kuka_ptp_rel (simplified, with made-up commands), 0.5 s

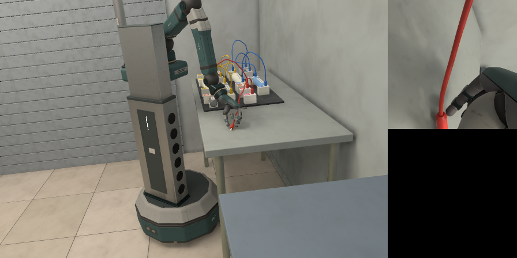R joints 106 50 119 -35 -43, -95 -504 823, -46 -14 -88, 29 -96 -1, 13, tips 15 27 124, 15 66 126, 6 44 74. Torso joints 685. Base. Camera -1233 -1172 1371, 72 57 -39, 58 -81 -10

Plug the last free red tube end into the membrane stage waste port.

PTP_REL {A1 -0.01, A2 0.39, A3 -0.05, A4 -0.35, A5 -0.19}
GRIP(6.7)
SET_thumb({thumb_x 0.2, thumb_y 4.4, thumb_z 0.0})
SET_index({index_x 0.2, index_y -5.9, index_z 0.0})
